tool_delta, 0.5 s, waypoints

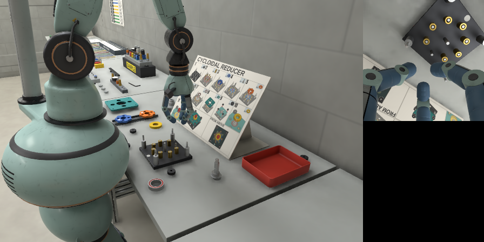R -8 367 817, 1 100 0, -66 0 75, 22, tips 0 -19 146, 16 9 146, -17 9 146. Base. Camera 1305, 0 42 91, 100 0 0

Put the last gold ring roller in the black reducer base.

R363527382502493465501t500500500i500500500m500500500 B500500500
